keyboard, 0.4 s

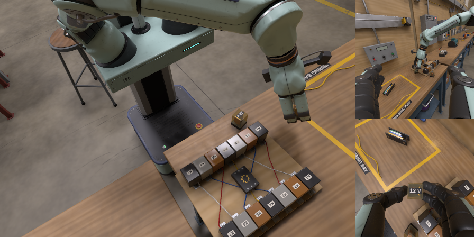R 253 503 368, 40 91 -8, -18 0 -98, 28, tips 0 -25 176, 15 26 178, -15 25 178. L 317 309 707, -21 15 -97, -97 9 22, 152, tips 0 92 177, 15 -91 178, -15 -91 178. Camera 1513, -11 81 58, 99 13 0

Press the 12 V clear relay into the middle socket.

R> a41 r17 s43 e13 x15
